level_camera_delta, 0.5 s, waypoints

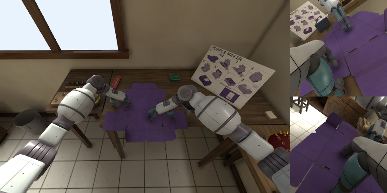R 106 706 436, -1 100 1, -100 -1 -1, 119, tips 21 -14 152, 30 130 154, 6 130 154. L -162 726 546, 10 99 0, -99 10 -3, 21, tips 24 -29 134, 25 -86 135, 8 -55 93. Base. Head 0 49. Camera 728, 0 75 66, 100 0 0

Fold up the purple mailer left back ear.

R502508499499500495500t500500500i500500500m500497502 L506480501500500499497t500497499i500500500m500501500 B500500500
